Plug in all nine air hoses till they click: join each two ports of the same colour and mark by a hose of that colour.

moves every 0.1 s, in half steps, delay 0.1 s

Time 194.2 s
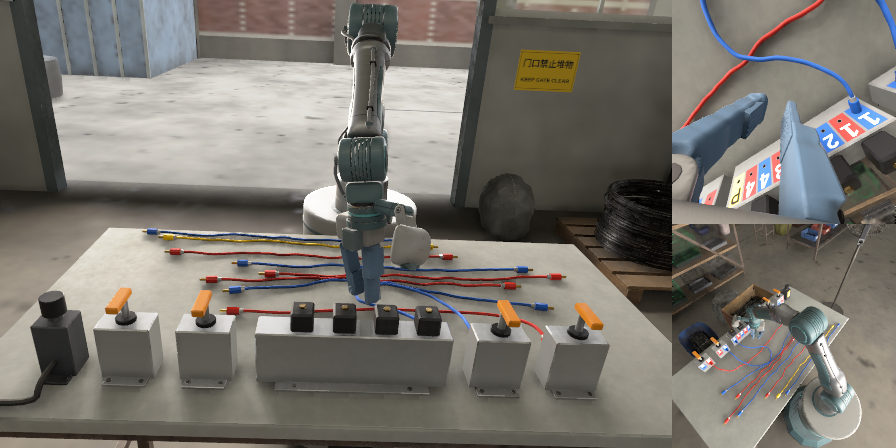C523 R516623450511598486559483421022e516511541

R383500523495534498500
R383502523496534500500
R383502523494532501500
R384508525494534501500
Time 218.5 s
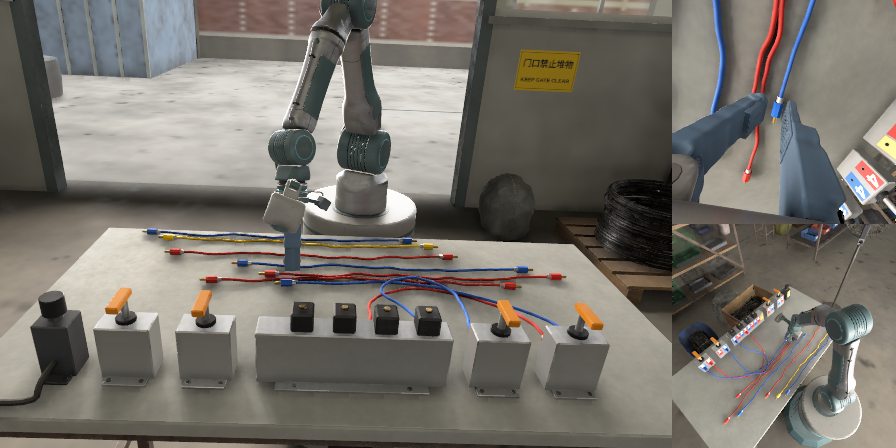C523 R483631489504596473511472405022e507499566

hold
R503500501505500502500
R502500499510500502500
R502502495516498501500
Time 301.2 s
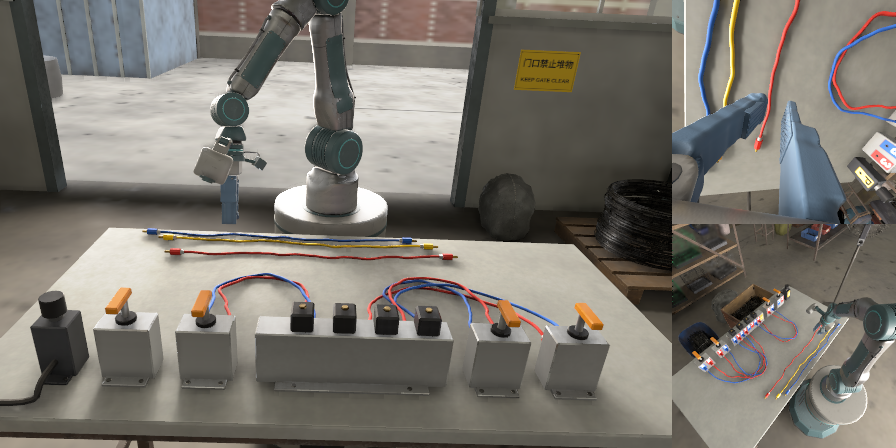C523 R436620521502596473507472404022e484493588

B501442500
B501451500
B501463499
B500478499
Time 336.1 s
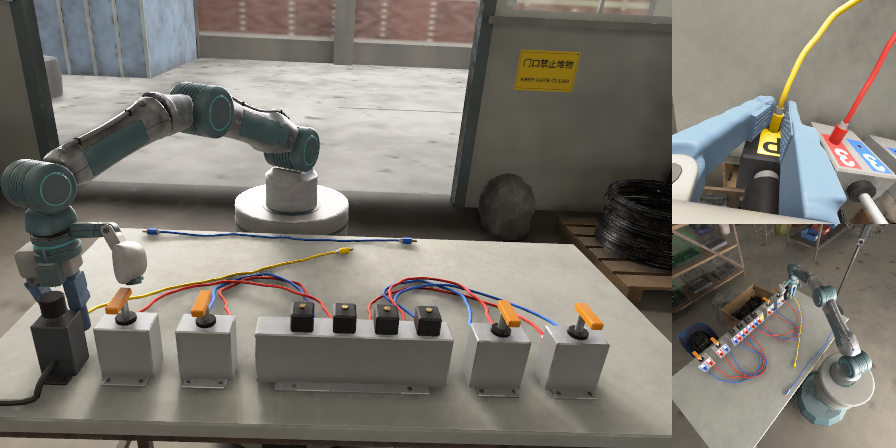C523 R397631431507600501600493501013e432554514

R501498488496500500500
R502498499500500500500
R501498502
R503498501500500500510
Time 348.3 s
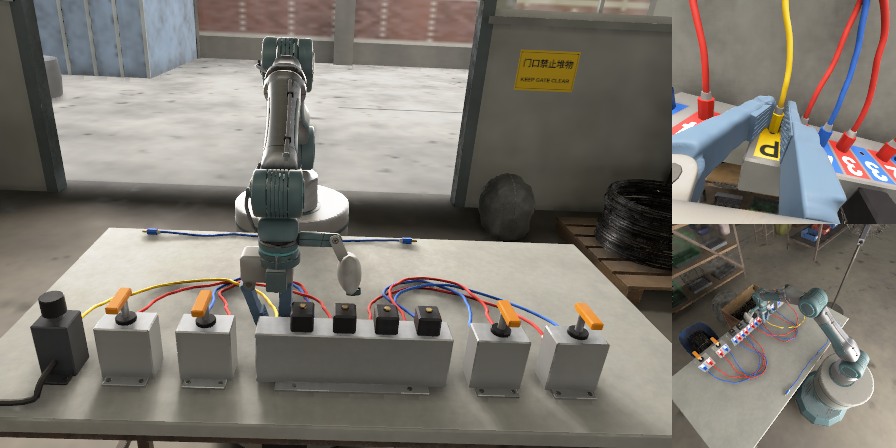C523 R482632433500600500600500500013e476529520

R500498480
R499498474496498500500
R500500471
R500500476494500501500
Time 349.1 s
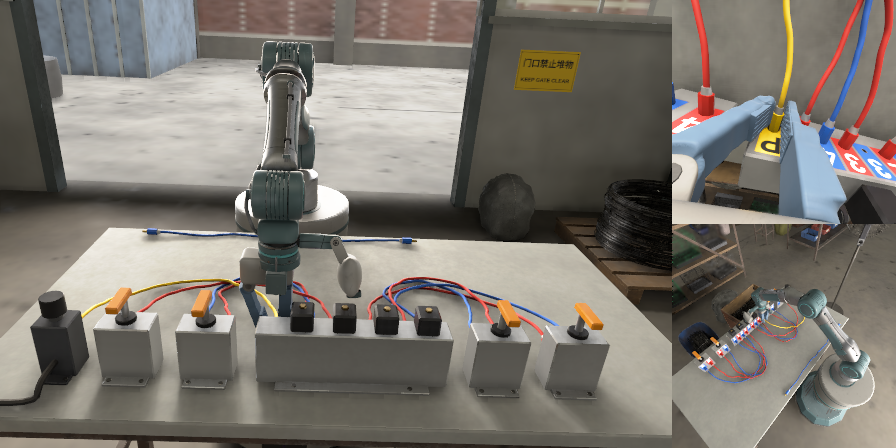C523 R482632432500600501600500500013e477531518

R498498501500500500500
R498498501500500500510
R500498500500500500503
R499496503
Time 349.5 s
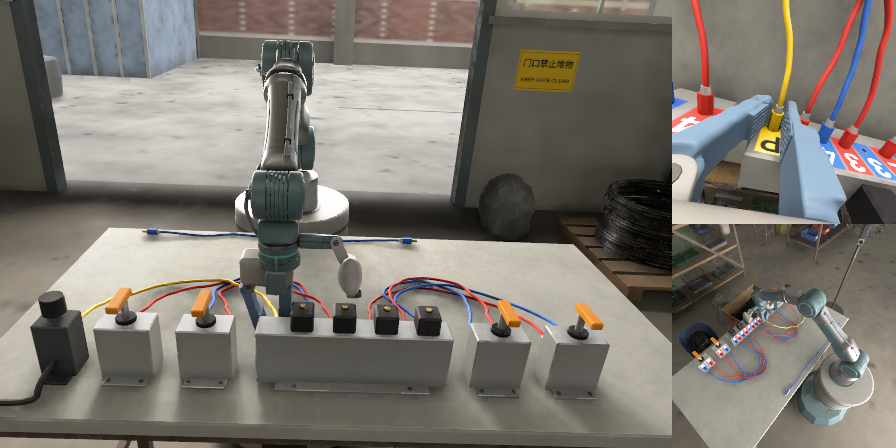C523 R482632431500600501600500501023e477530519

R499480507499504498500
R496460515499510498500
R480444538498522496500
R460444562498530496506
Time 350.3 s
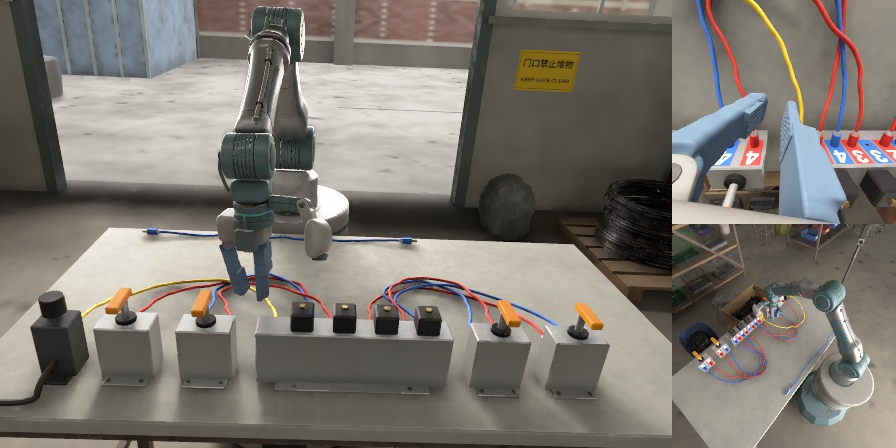C523 R467622451506600498595494470022e469513537

R426500598497534495500
R426500598498534496500
R426500598498534496500
R427500595498534496500
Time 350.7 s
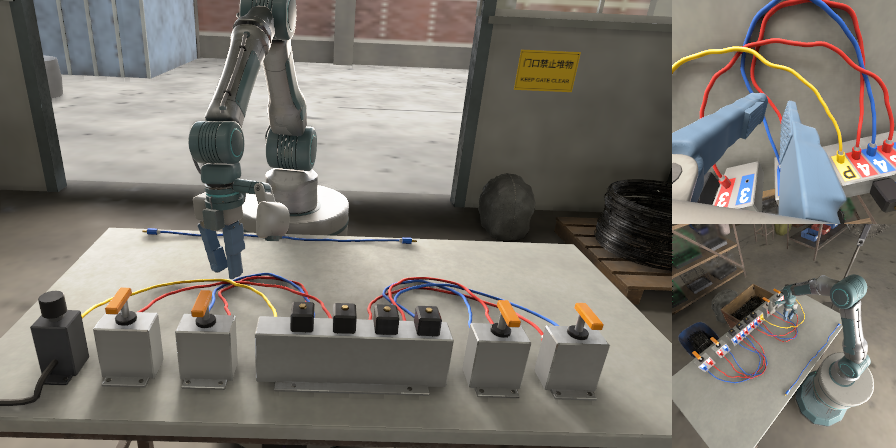C523 R452622471509599494585489448022e463504552

R425500596497534495500
R425500596498534496500
R426500598497534497500
R427500595497534497500
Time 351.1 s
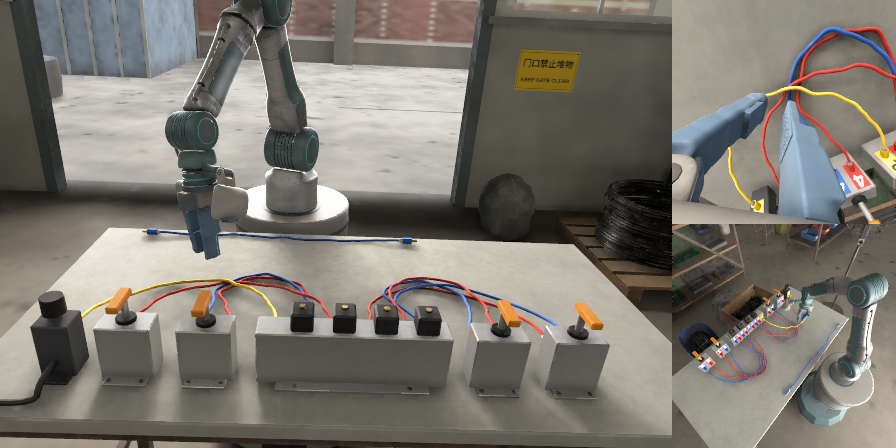C523 R437623489511599489569484430022e458499565

R427500595497534497500
R425500596497534497500
R425500596497534499500
R425500596497534499500
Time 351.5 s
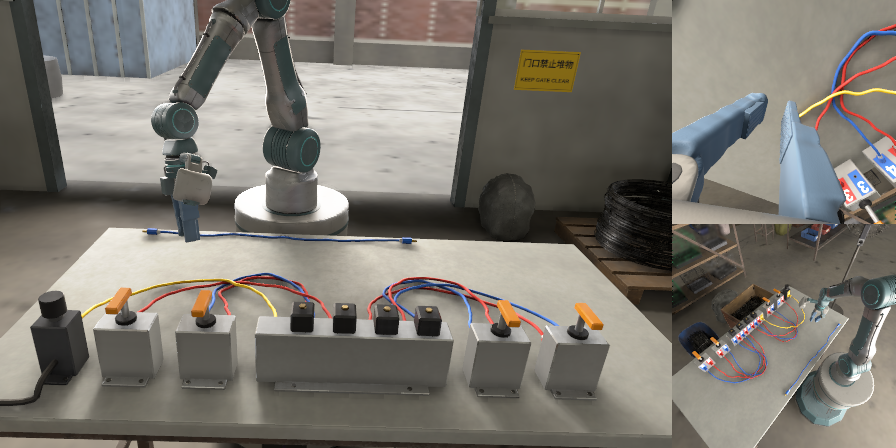C523 R422623508511598483550480416022e456496576

R424502594496534500500
R425504596496534500500
R425508596496534500500
R427514595496534500500
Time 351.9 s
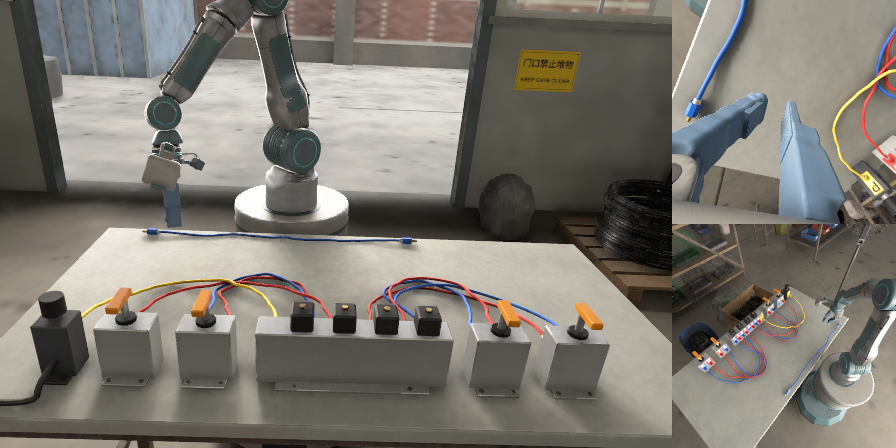C523 R407624527507597477528476407022e454495584

R428524593496534500500
R433530588498532501500
R446528569498526501500
R463520548501518502500
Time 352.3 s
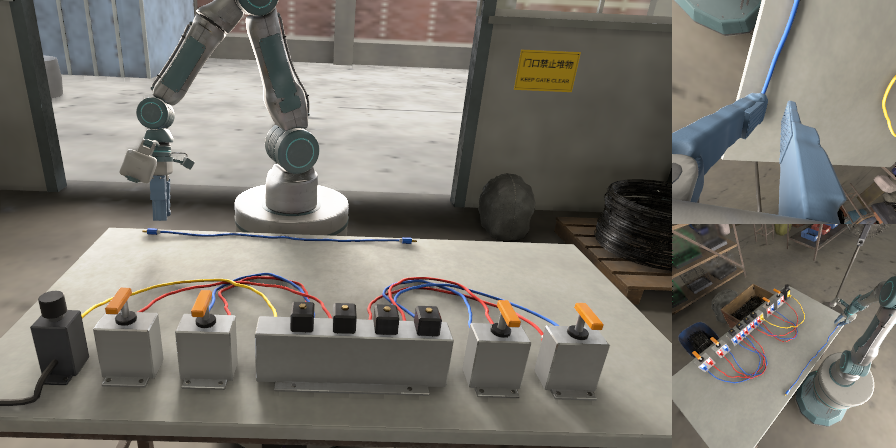C523 R393630544503596472507472404022e448496588

R483510525501508502500
hold
R501498502
R500498500
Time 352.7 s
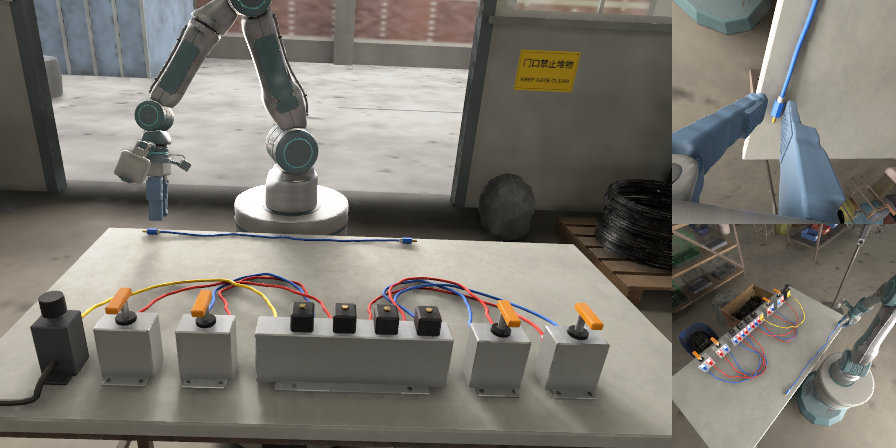C523 R391631547501596472504472404022e446496588

hold
R501504497
R501516493500502500500
R501528488
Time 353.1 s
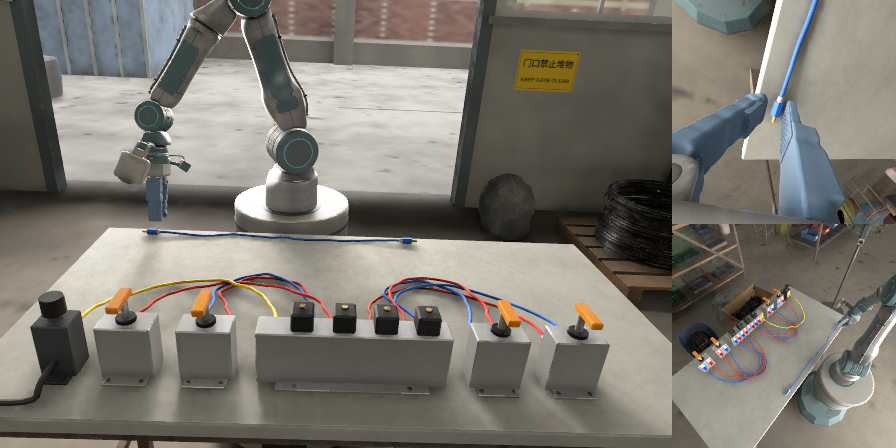C523 R391633546501596473504472404022e445497587

R503536488500504500500
R501536488
R503530492
R502520495
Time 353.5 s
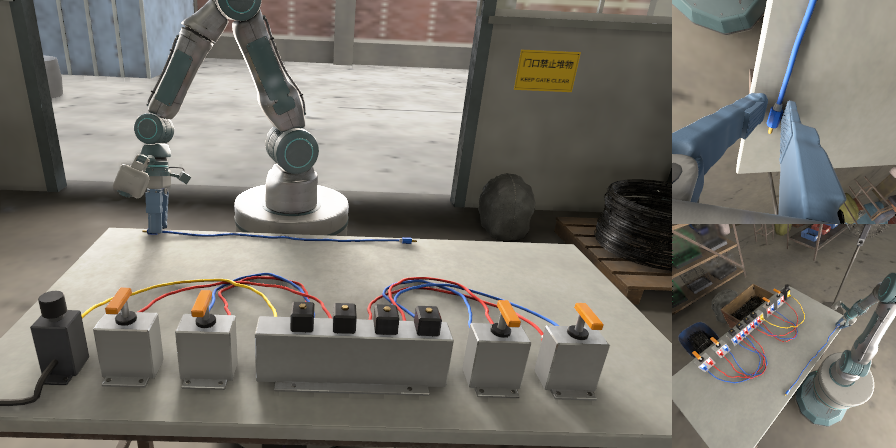C523 R391640544501596473502473404022e438499583

hold
R501506497498500501496
hold
hold
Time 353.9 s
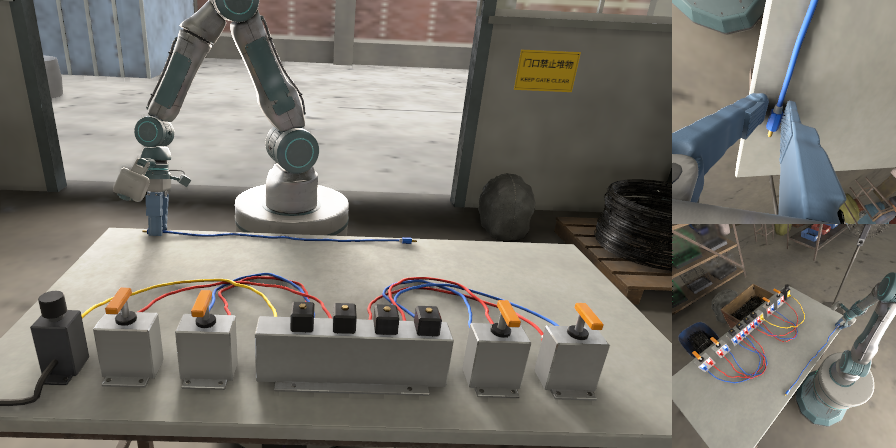C523 R391641544500596473502473404017e438499583

hold
R503498501500500500500
hold
hold
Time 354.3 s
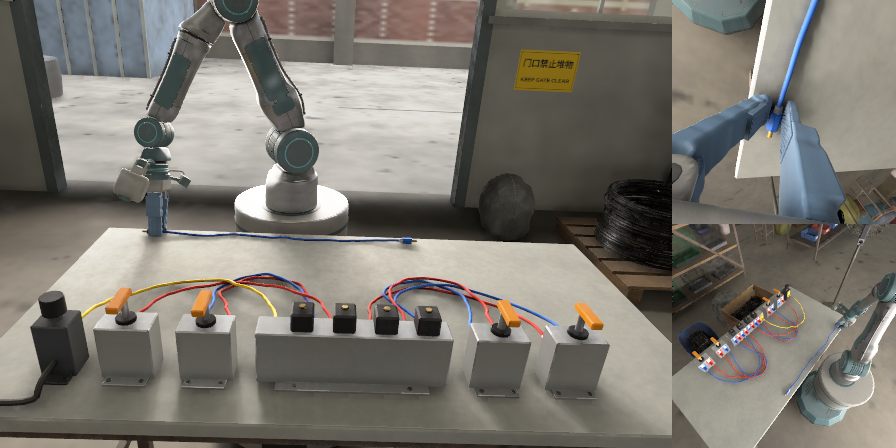C523 R391641544501597474502474404017e438499583

hold
hold
R501498497498500501505
R503500497496500502500
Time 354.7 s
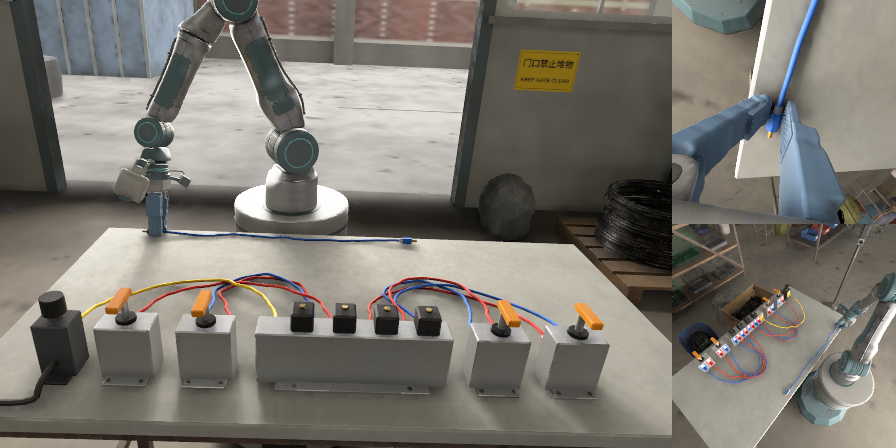C523 R391641544501596473502473404017e438499583

R503500497
hold
R503504503500500500480
hold
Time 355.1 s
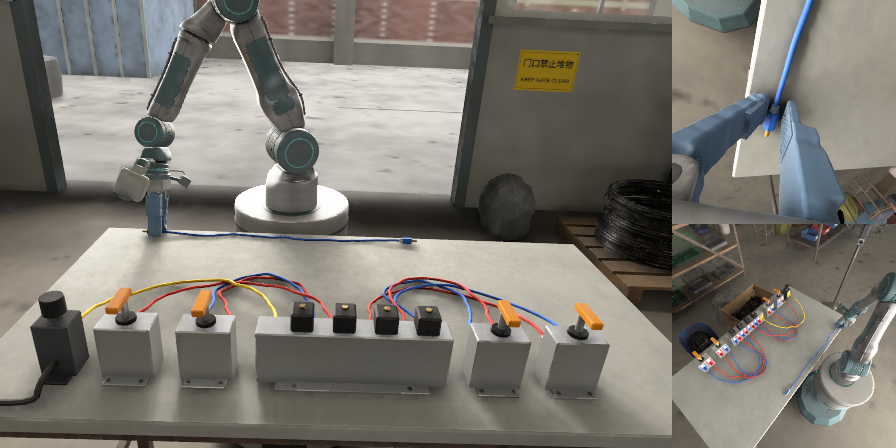C523 R391640543500596473502473404020e438499583

hold
hold
hold
hold
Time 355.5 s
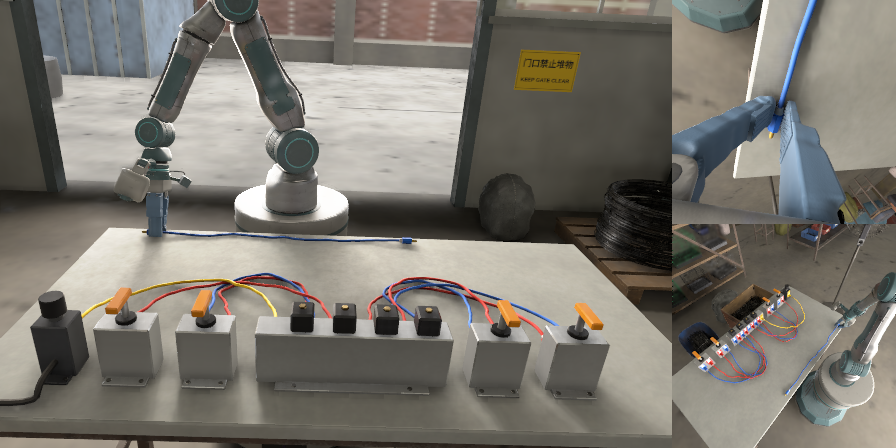C523 R391641543500596472502472404012e438499583

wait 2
R503482501500496500500
R504462498502490499500
R508436488502478499500
R513424472504468500500
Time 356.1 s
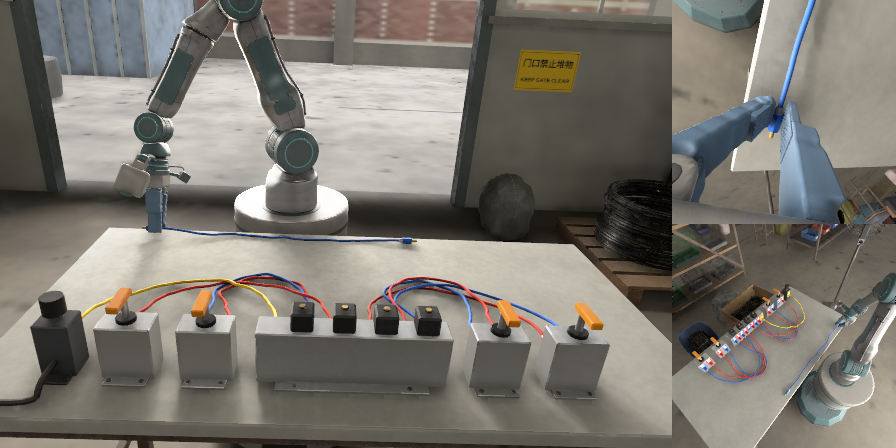C523 R391635542502596473509473404012e443497585

R524436447504462500500
R534460425505460502500
R540484409504460500500
R541492402504460500500
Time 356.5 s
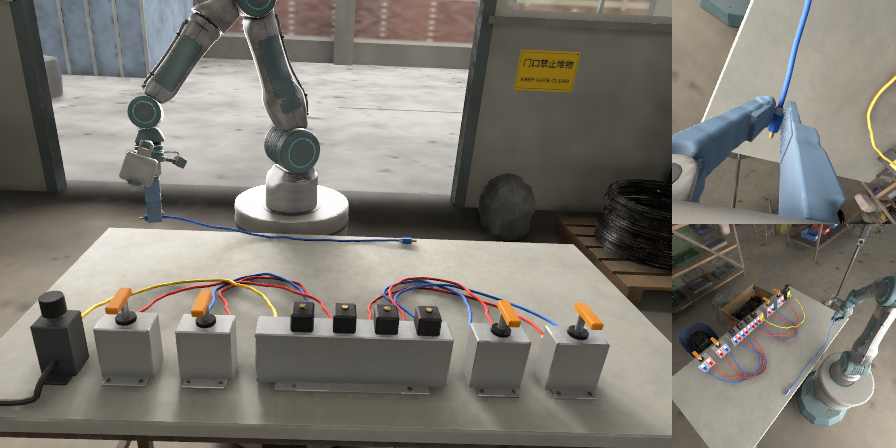C523 R397626528507598479535478409012e448496581

R543494401503460501500
R543494401503460503500
R544494400503460503500
R542496399503460501500
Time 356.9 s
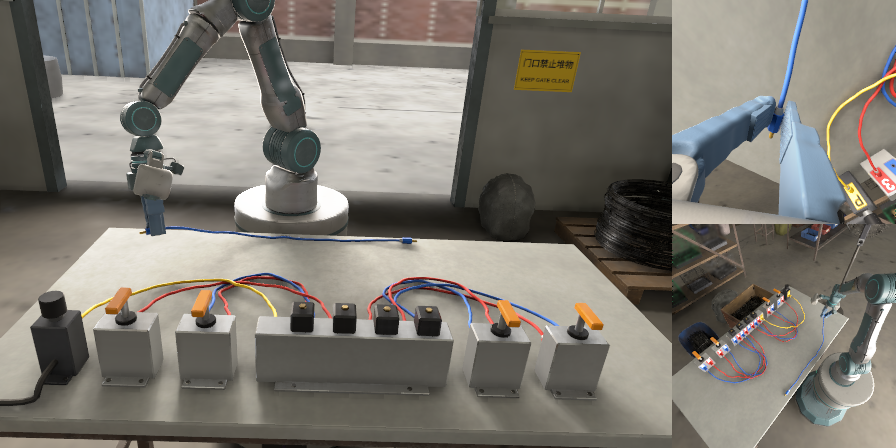C523 R406625508510598486559482421012e447499571

R542496399501460502500
R541494402502460504500
R543494401502460504500
R542494399502460504500
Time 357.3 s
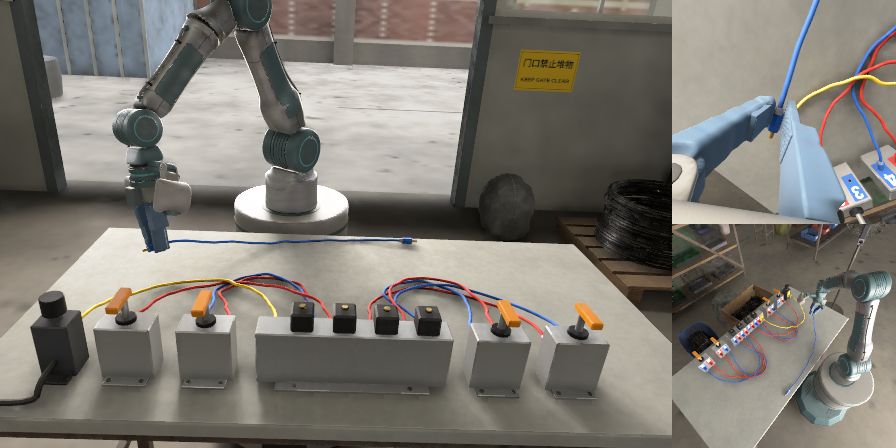C523 R414624488511599492579486441012e447504559

R540494400502460504500
R540494400502460504500
R541494402500462504500
R541494402500462504500
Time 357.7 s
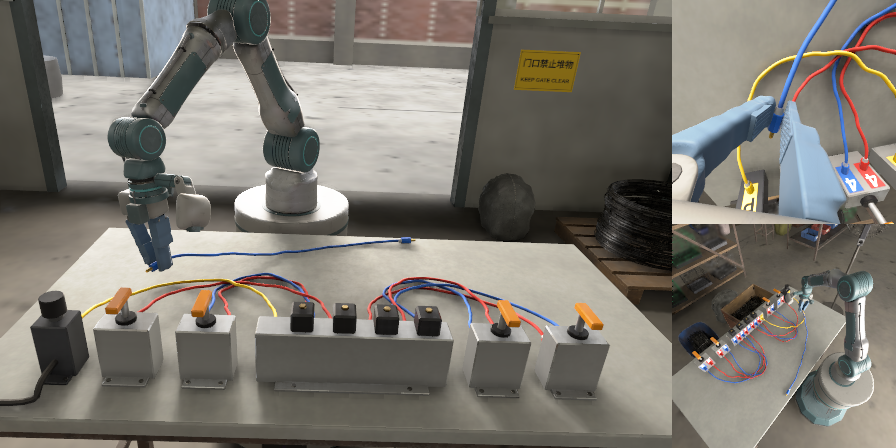C523 R422624468510599497593489464012e449511545

R541496402500460504500
R537502404500460504500
R529516414500466504500
R519530432498472505500
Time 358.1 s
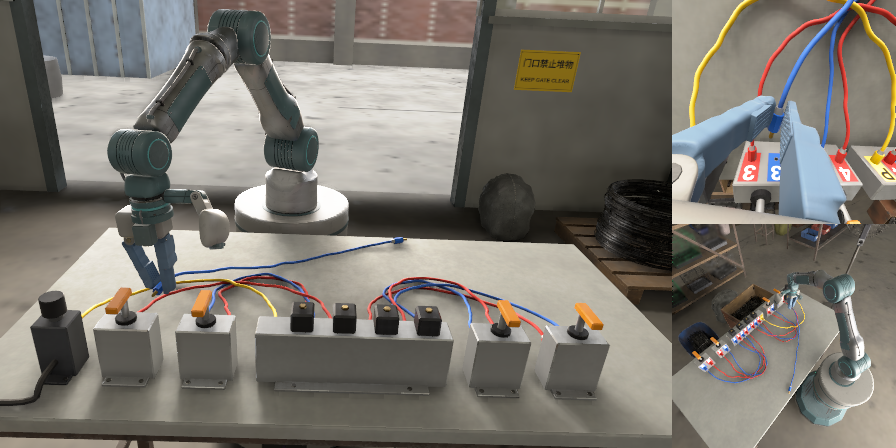C523 R429625449507600500599493490012e451520531

R509538452497480503500
R504534470498488501500
R502518486498494501500
hold
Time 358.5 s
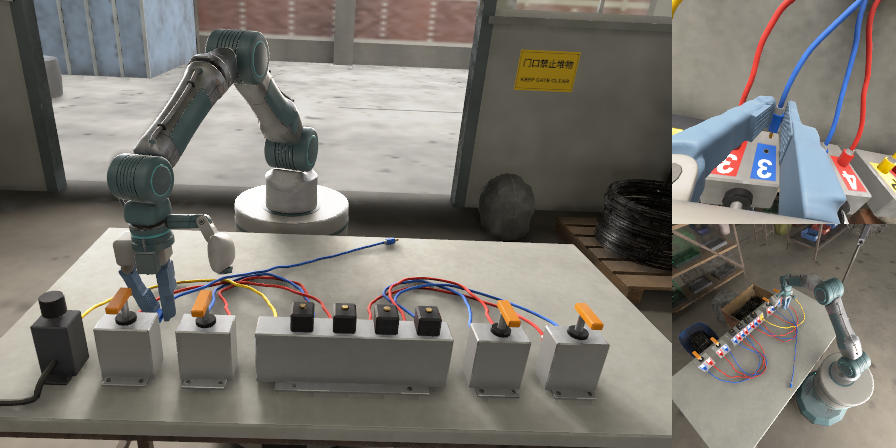C523 R430632441506600500600494500012e451527525

hold
hold
R501498502
R500498496
R500496485
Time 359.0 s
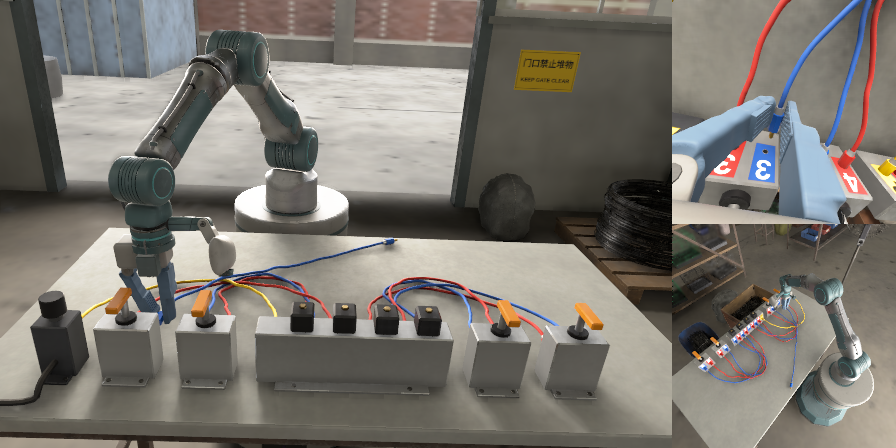C523 R430632441506600500600494501012e451527525

R500496476
R502498475
R500496476
R502496479
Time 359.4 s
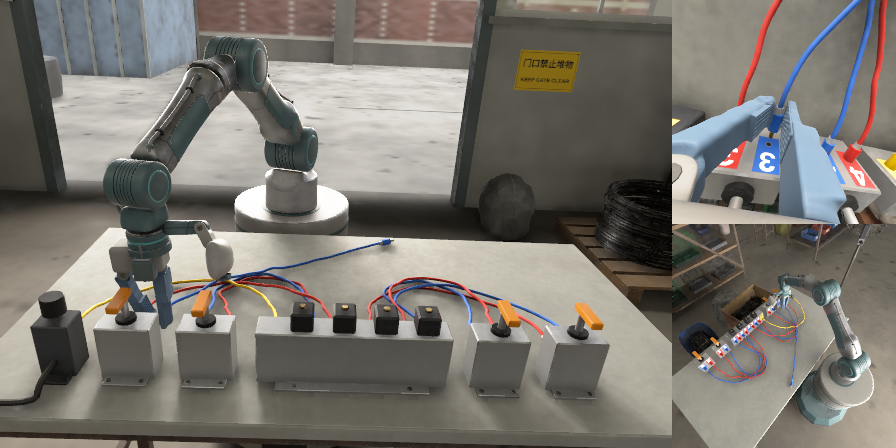C523 R430632436506600500600494501012e450532521

R502496479
R502498481498500501500
R501498484
hold
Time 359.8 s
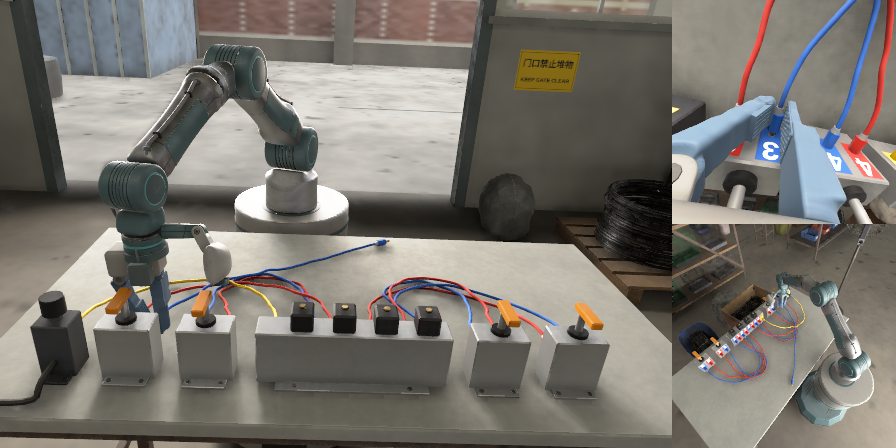C523 R430631433505600500600495501012e450534519

hold
R500498487
R501498478496500500500
R501498473
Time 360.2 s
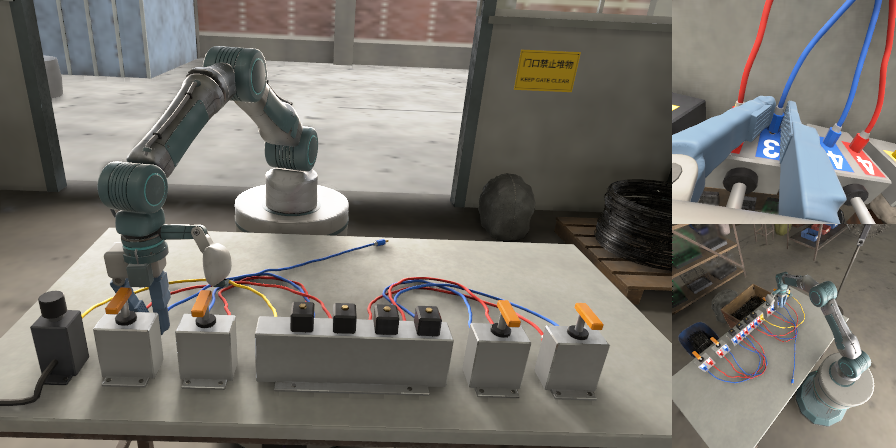C523 R430631432506600500600494500012e450536518

R500498471
R502498475
hold
hold
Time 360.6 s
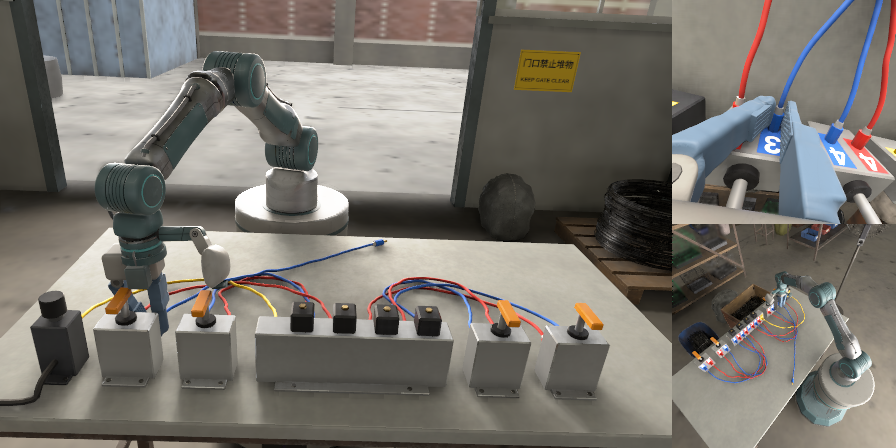C523 R430631431506600501600494500012e450537517

R500498487496500500500
R501498497497500499500
R500498500
R502498499500500500510
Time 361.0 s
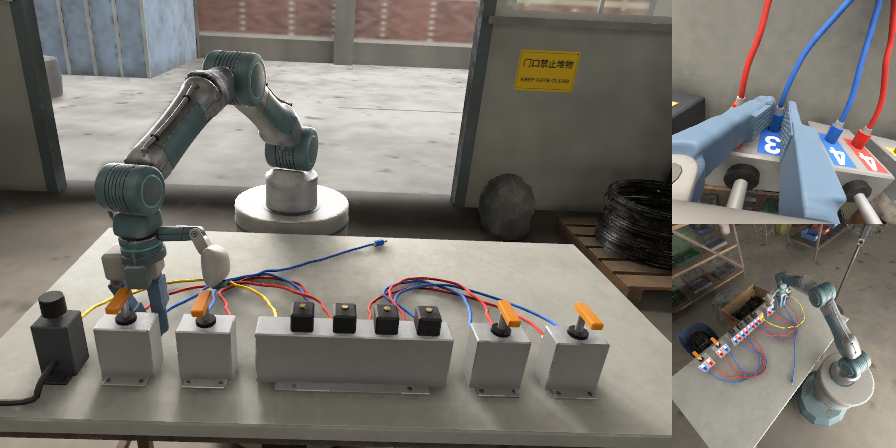C523 R430631431506600501600494500012e450536518

R502498499500500500504
R502496499
R499478507499496498500
R502458514499490498500
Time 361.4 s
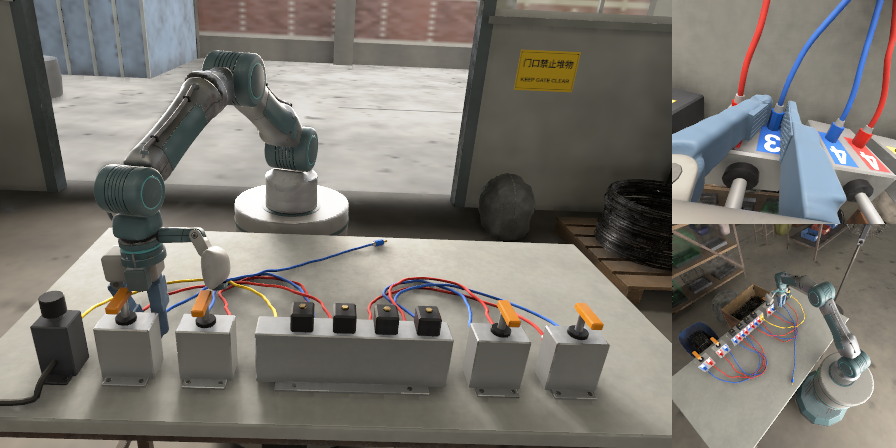C523 R430631431507600501600493501017e450536518

R516444530499478498500
R536446549501466497506
R557464566501460497500
R570486576500458496500
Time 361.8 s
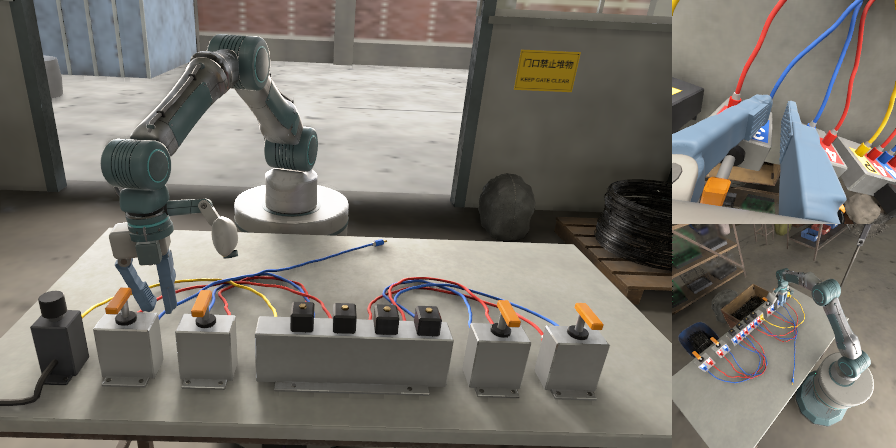C523 R436621439508600502597492521022e453526525

R576498579502458495500
R576500579503458497500
R576500579503460497500
R576500579503460497500
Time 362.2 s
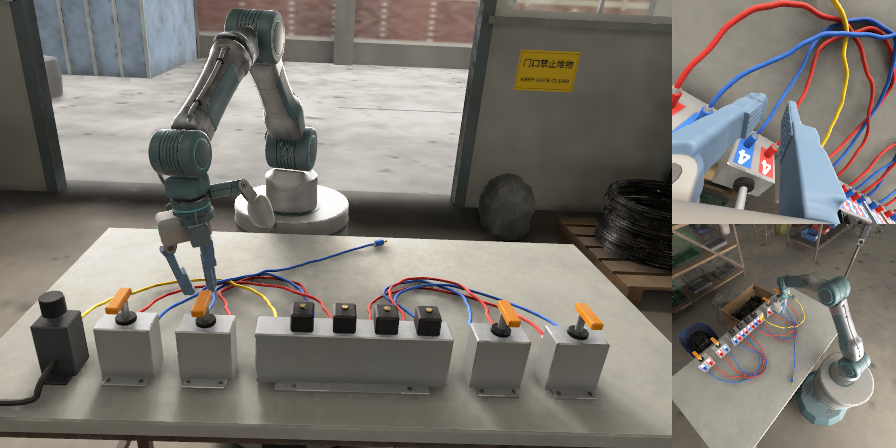C523 R451622455510599505587489548023e460515536

R576500579505460496500
R576500579505458496500
R574500580505458496500
R574498580505460496500
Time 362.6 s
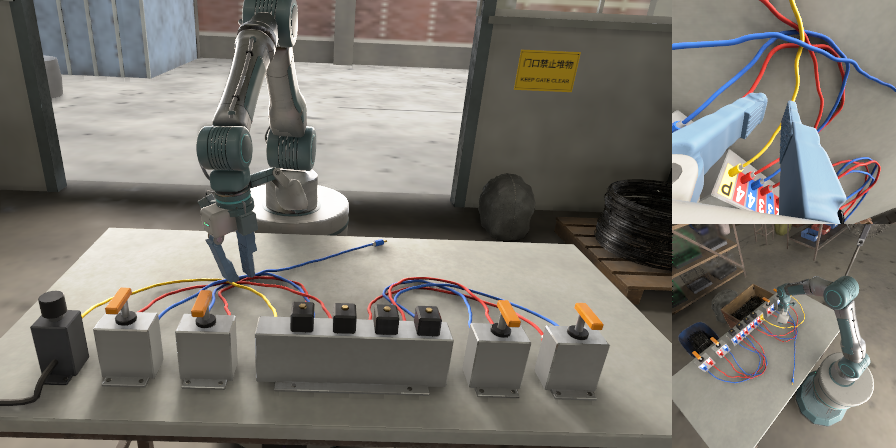C523 R466622471510599510569486571023e467507545

R574498580505460496500
R574500580505460496500
R574500580505458496500
R574500578505460497500
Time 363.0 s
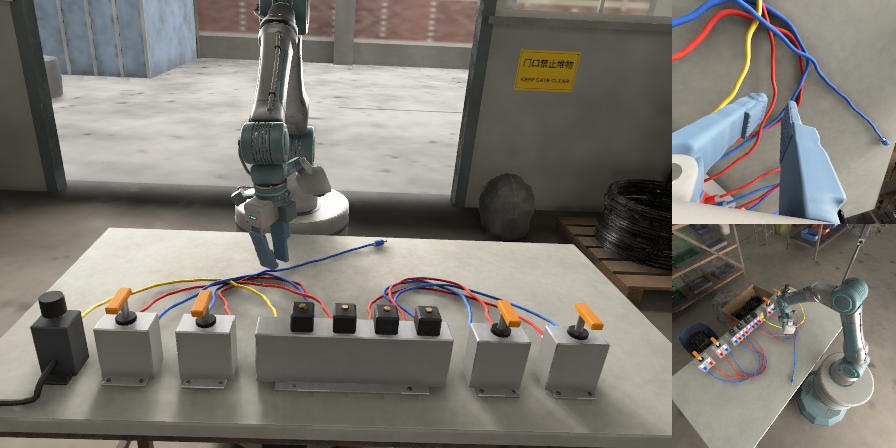C523 R480623487508599515546483587023e473502554

R574500578505460497500
R574500578505460497500
R572500579505458497500
R572500579505458497500
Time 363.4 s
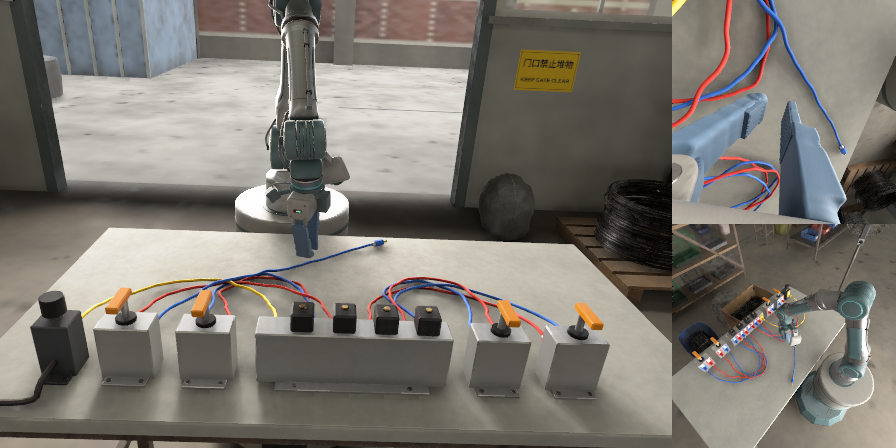C523 R495623502504598520519480596023e479499562

R572500579505460497500
R574500578506460499500
R574500578504460500500
R573504577504458500500
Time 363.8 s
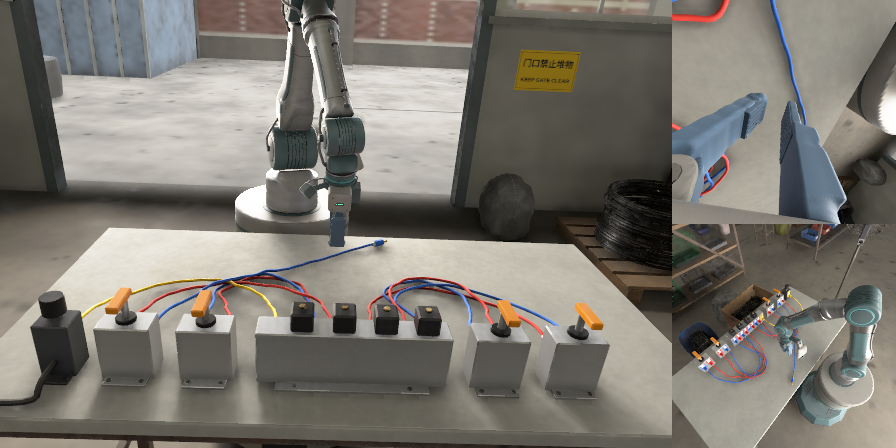C523 R509624518497597523491477597023e485497569

R571510577505460497500
R569516578506460499500
R568522576506460499500
R565528574504460500500
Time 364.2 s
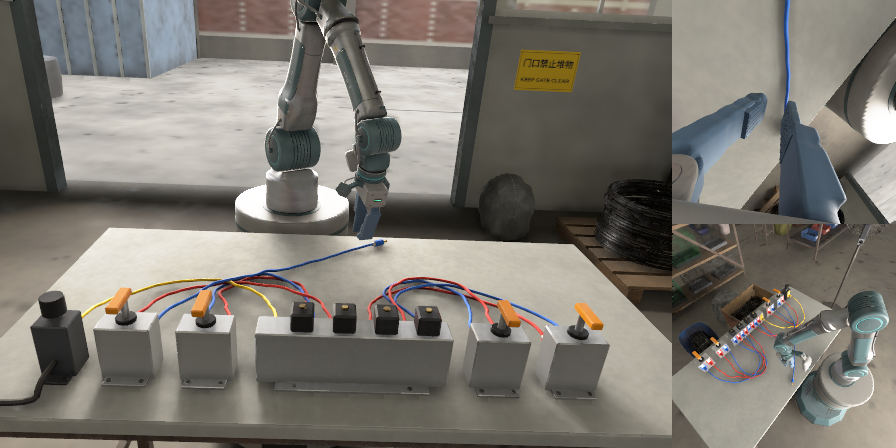C523 R523627534490597524464474590023e491497573

R551526558504470500500
R536518541502480499500
R518508520502490499500
hold
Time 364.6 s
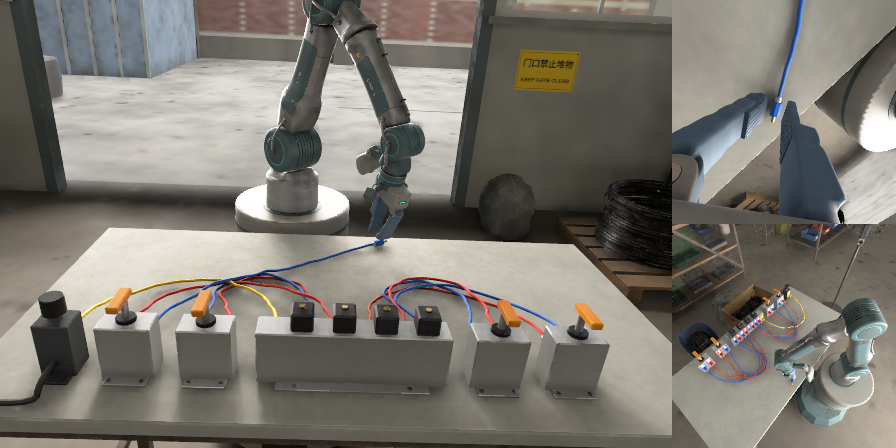C523 R531631543485596523450472582023e497498573

hold
hold
R498498501
hold
hold
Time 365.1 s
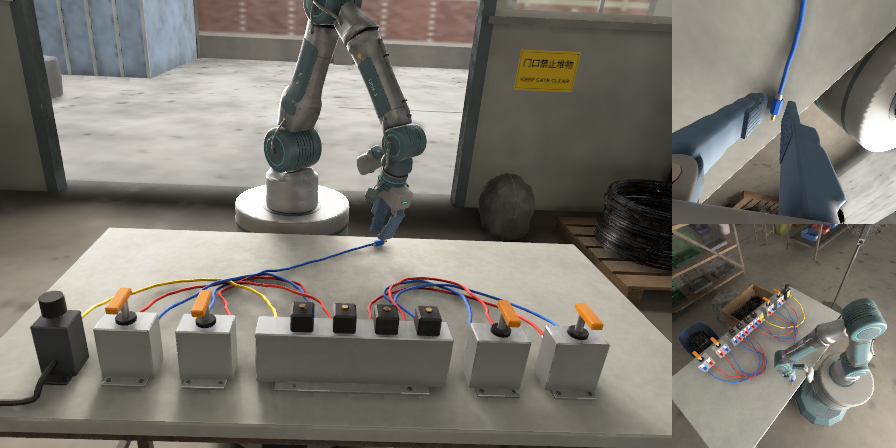C523 R531631543485596524450472582023e497498573

R498498501
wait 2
R495512503
R492524506500498500500
R489534509500496500500
R490536511500496500500
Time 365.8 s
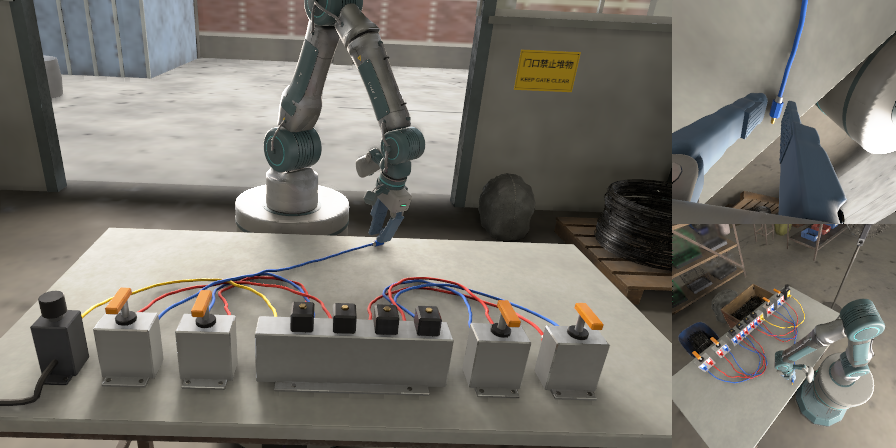C523 R530635543485596524450472582023e499499571

R491532509
R493526508
R496514506
R496506506500500500495
